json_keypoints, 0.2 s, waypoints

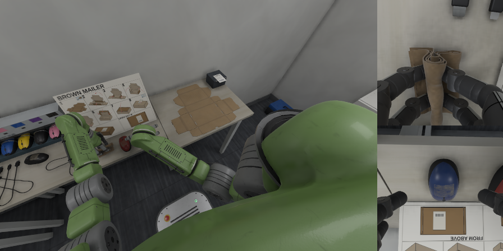R 518 10 874, 59 2 -81, -4 100 0, 77, tips 18 -43 146, 18 49 147, -18 94 135, -18 -71 146. L 590 252 798, 0 0 -100, 100 6 0, 4, tips 18 3 147, 18 -17 147, -18 -13 148, -18 6 148. Base. Camera 94 -33 1490, 50 -26 -83, -46 -89 0
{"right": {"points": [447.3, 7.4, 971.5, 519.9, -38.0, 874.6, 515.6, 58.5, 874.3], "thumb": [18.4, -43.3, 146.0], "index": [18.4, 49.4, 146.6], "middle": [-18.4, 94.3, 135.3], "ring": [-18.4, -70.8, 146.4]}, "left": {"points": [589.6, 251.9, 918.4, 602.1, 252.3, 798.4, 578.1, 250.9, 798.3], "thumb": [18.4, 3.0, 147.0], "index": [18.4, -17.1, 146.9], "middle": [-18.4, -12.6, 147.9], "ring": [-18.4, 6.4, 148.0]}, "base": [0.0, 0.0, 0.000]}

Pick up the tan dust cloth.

{"right": {"points": [447.9, 7.7, 971.4, 520.3, -37.5, 874.4, 516.1, 58.6, 874.1], "thumb": [18.4, -43.6, 145.9], "index": [18.4, 49.0, 146.6], "middle": [-18.4, 94.4, 135.2], "ring": [-18.4, -71.1, 146.3]}, "left": {"points": [588.6, 251.9, 912.5, 598.6, 252.3, 792.5, 578.7, 251.1, 792.5], "thumb": [18.4, -22.0, 132.0], "index": [18.4, 16.9, 128.8], "middle": [-18.4, 21.7, 127.3], "ring": [-18.4, -26.7, 125.0]}}
